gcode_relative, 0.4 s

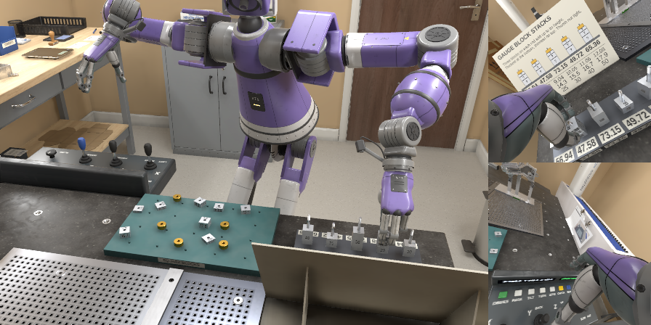R 350 -332 272, 0 0 -100, 95 -30 0, 96, tips 15 -12 123, 21 106 124, 4 106 125, -13 107 122. L 389 510 76, 0 -1 -100, -94 -35 0, 33, tips 15 -23 125, 24 -71 126, 6 -71 125, -10 -40 66. Camera 1225 640 695, -76 -44 -48, -50 87 -1

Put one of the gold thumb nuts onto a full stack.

T2 G91 G1 X0.7 Y-2.0 Z10.9 A0.0 B0.0 C0.0 S25.0
T2 M100 (thumb) -0.1 -6.9 -1.0
T2 M100 (index) -1.0 5.1 -1.0
T2 M100 (middle) 0.0 2.9 -1.0
